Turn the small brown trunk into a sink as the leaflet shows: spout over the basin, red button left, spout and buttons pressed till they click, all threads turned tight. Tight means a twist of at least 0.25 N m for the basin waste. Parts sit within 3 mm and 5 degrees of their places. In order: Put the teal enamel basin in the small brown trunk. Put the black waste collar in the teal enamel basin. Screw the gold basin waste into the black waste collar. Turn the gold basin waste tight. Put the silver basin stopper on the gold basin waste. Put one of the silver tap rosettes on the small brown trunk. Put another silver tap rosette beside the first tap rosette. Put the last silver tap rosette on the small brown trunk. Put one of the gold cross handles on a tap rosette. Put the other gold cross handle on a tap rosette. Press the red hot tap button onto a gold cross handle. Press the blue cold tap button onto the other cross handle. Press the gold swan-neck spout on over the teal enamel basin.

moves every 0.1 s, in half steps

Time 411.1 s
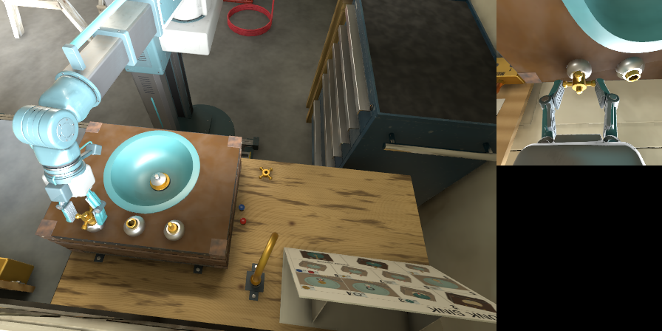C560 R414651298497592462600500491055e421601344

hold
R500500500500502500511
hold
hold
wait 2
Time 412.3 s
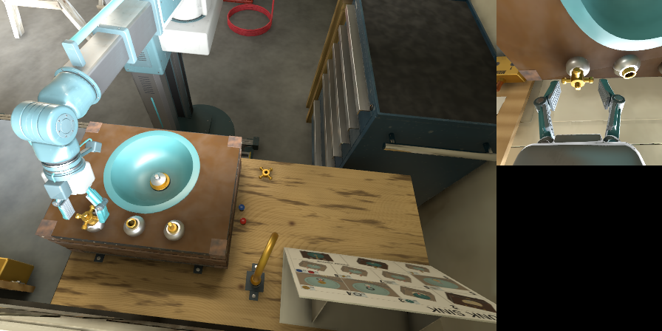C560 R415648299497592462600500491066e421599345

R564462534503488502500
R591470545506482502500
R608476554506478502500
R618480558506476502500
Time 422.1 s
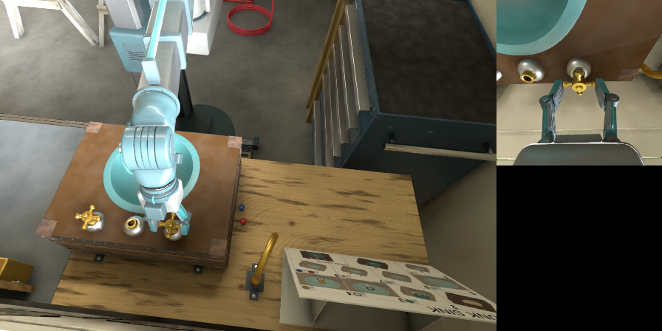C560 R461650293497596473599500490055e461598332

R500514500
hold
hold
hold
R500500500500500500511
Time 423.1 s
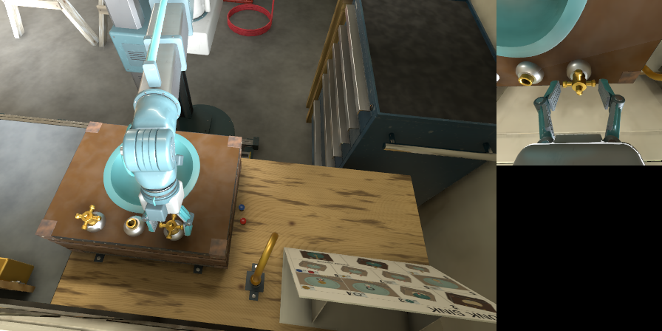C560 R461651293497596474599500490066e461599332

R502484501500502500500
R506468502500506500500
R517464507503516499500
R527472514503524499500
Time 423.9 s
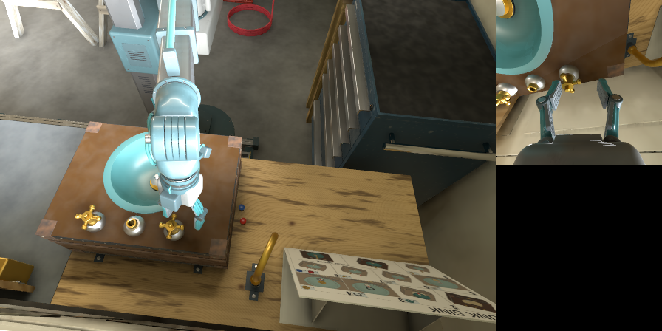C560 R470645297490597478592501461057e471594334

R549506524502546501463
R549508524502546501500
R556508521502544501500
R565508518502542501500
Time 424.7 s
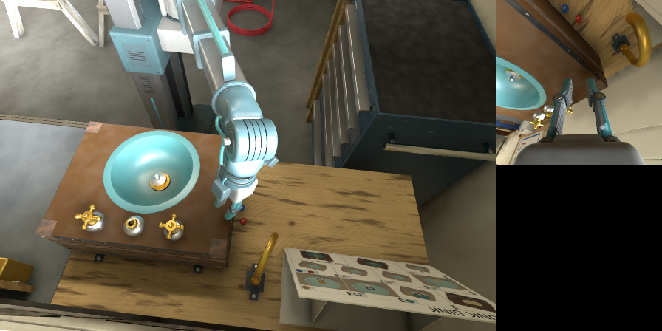C560 R493648304479597487562503421025e497596335

R557518522498544506500
R552522523497546505500
R549532524496546507500
R547540523496546507500
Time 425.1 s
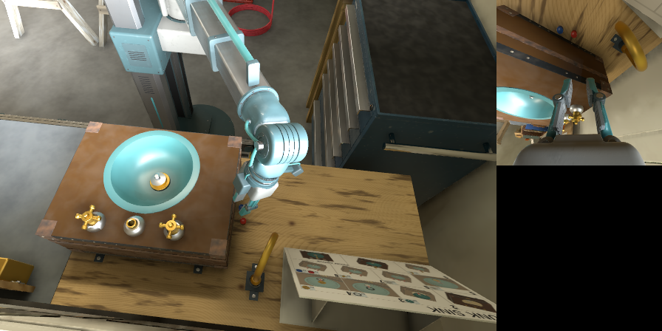C560 R502652308472596492538503408025e508600335

R542556524496544507500
R533572522496542507500
R516596523496536507500
R499612519497528505500
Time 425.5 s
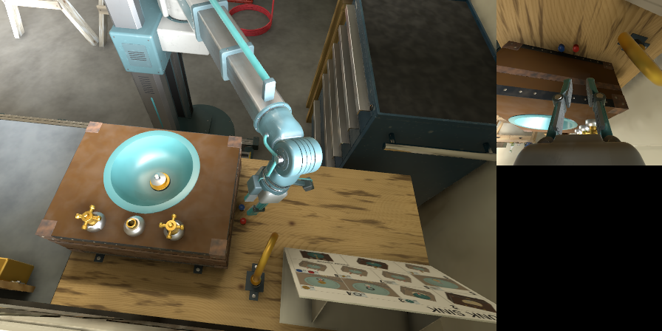C560 R507665312467594496515502401025e516610336

R481620514498518503500
R473616508
R475594505
R485568504
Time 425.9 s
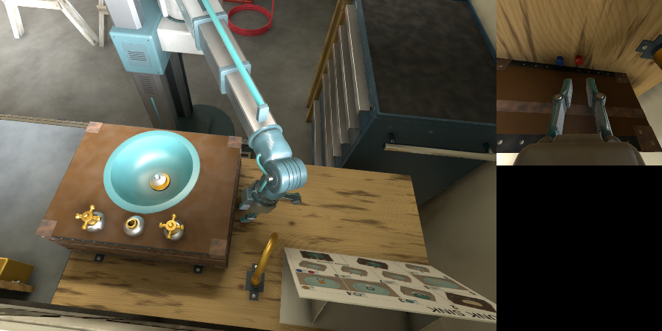C560 R503684313466594498509501400025e514628337

R493540503
hold
R498508499
hold
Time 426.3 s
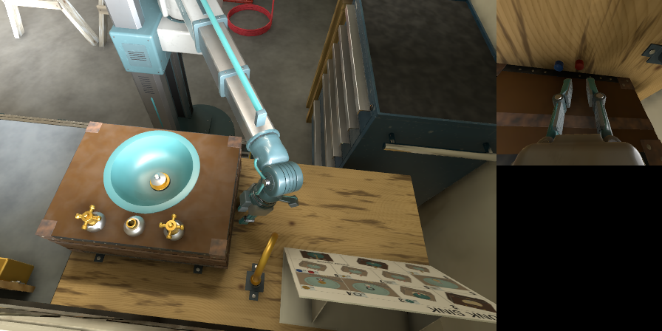C560 R503688313466594498509501400025e513632338

hold
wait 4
R502516501
R502534501
R502550501
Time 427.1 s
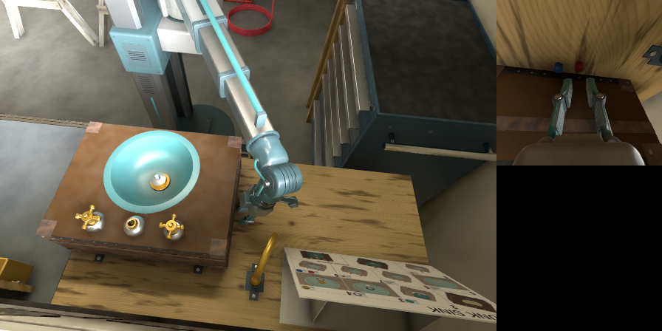C560 R503690313466594498509501400025e513634338

R502554501
R502546501
R500532500
R500520500
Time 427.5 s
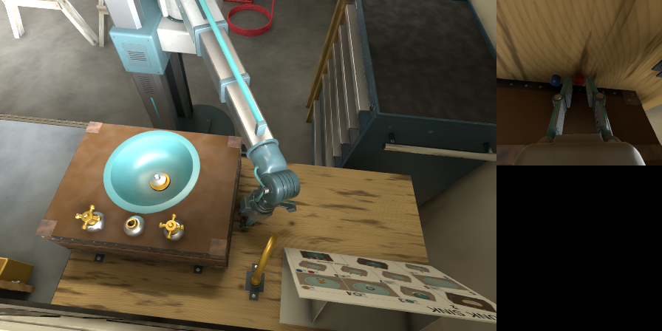C560 R503698313466594498509501400025e513641337

hold
R500506500
hold
R500500500500500500475
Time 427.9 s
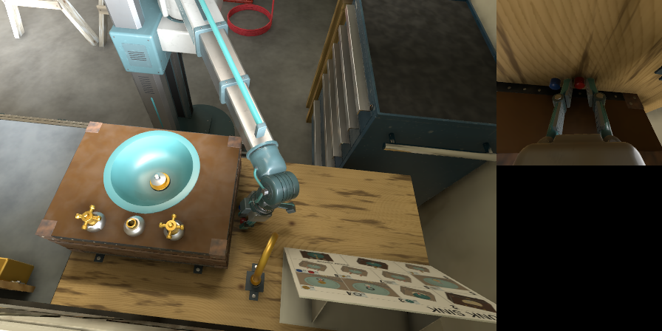C560 R503700313466594498509501400025e513643338

R500500500
hold
hold
hold
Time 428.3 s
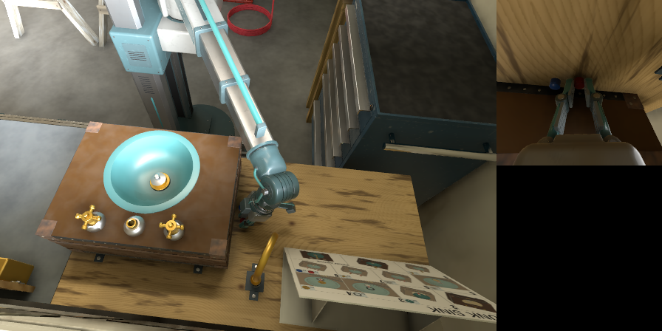C560 R503699313466594498509501400018e513643338

hold
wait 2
R503476499
R508448498
R521410497
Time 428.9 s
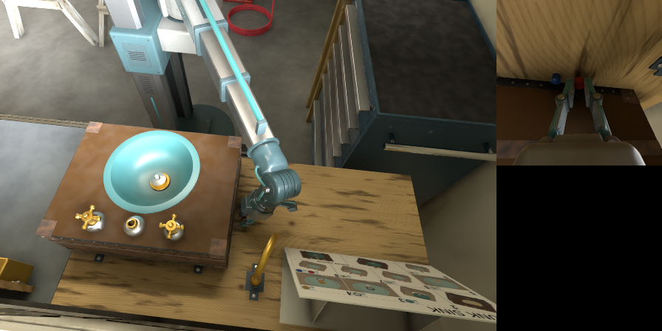C560 R504694313466594498509501400017e514640337

R531388497
R535374495500498500500
R530370491501492498500
R511370488502482497500
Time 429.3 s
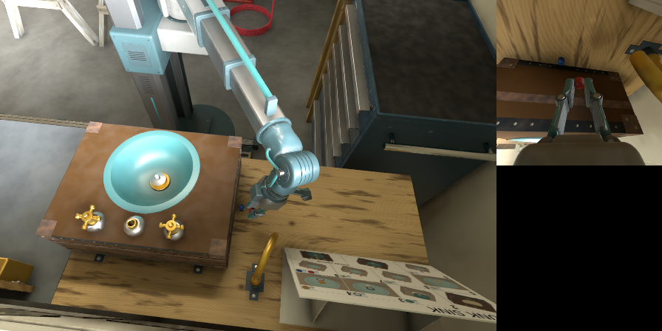C560 R509673312467594497512501401017e518622337

R490376483503472495500
R472396481504462493500
R460418480504456493500
R454440478503454492500
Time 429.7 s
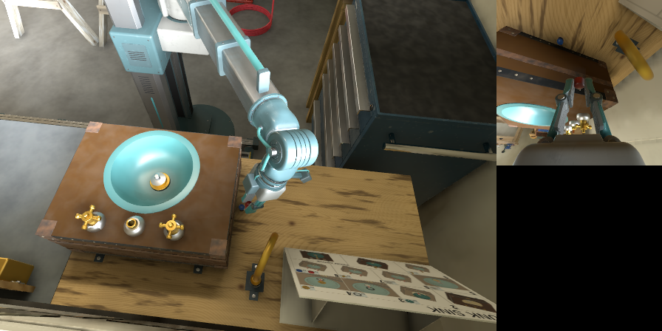C560 R505656309472596492534502406017e513605336

R454452478502452494500
R451462479502452494500
R454468478501452496500
R449474480501454496500
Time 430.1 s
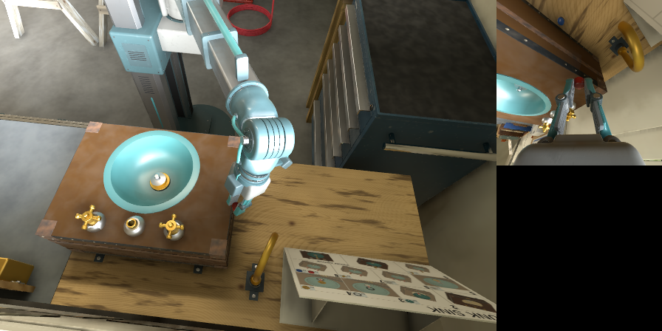C560 R497649305478597486559502419017e503598337

R442480482499456497500
R430484486499460497500
R417486490498462499500
R419486488498462499500
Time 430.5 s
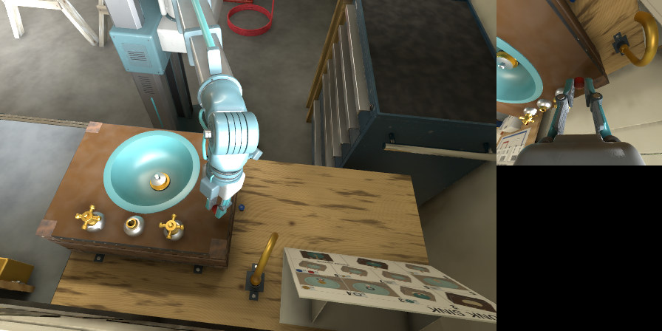C560 R485646303484597481576500436017e490595337

R427486487497458501500
R439486483497456501500
R447486481496454499500
R453484480494454501500
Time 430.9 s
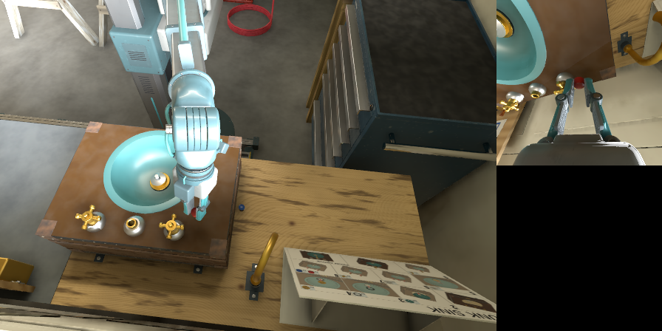C560 R474644300490596476591499458017e477593338

R454484478494452501500
R456484480493452503500
R454486478493452503500
R457486481492456504500
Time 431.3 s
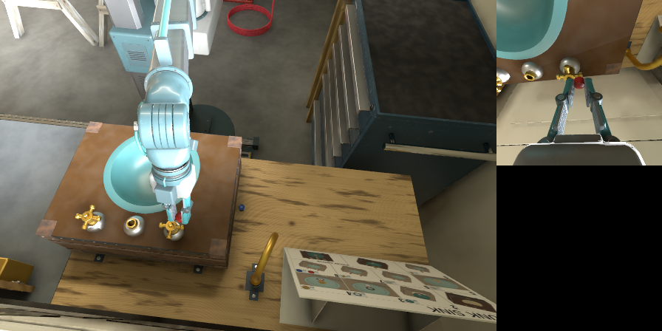C560 R466641296496595470599499485017e467592338

R461488483492462504500
R472496488493472503500
R483504493496482502500
R491506496497490501500
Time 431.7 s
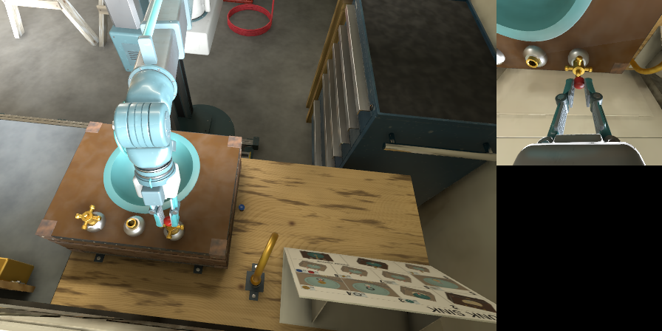C560 R462641294500594466600501501017e461591338

R497506498
R498502499500498500500
hold
hold
hold
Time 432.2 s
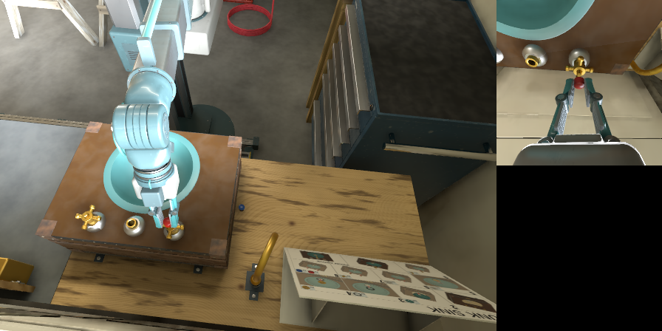C560 R461641294500594466600501502017e460592338

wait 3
R502510501503500499500
R501520503504500501500
R501528503
R502528501
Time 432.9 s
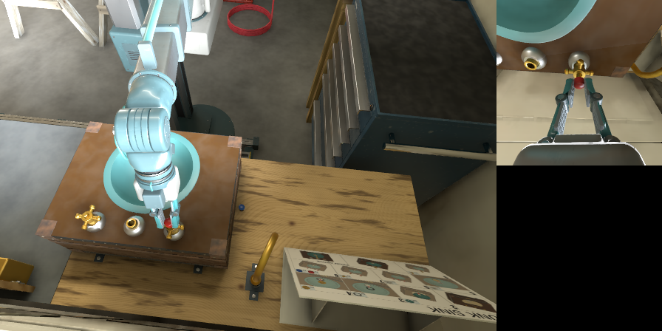C560 R461644294500595468600501503017e460594337

R500526500
R500522500
hold
hold
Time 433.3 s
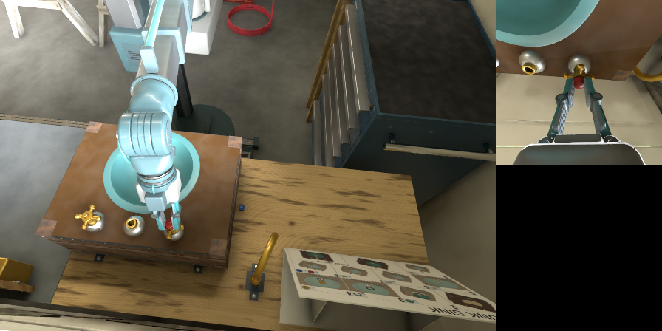C560 R461646294500594467600501503017e460596337

hold
R500504500
R500498500
R500496500
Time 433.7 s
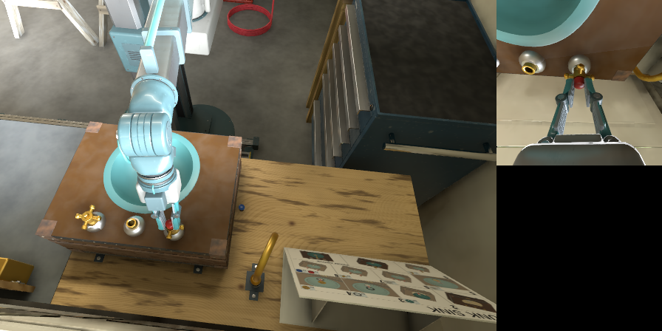C560 R461646294500595468600501503017e460596337

hold
hold
R500498500
R500500500500500500515
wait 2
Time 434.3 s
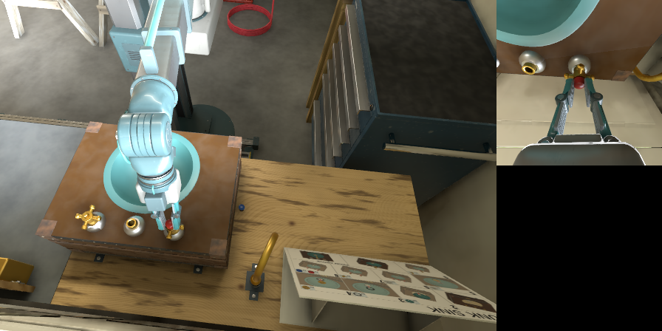C560 R461646294500595468600501503021e460596337

hold
hold
hold
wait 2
R503490502500502500500
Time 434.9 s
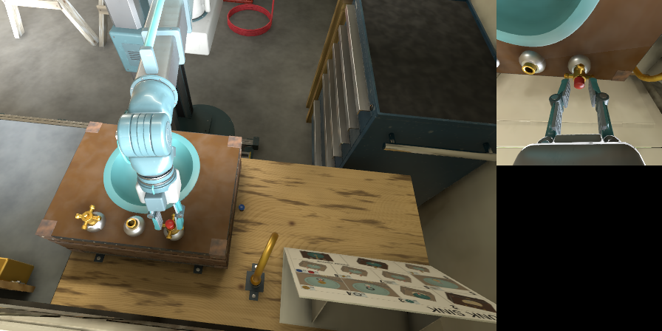C560 R461646294500595468600501503033e460596337

R507482504503506499500
R513482509503516499500
R520490513506524499500
R528496519506534499500
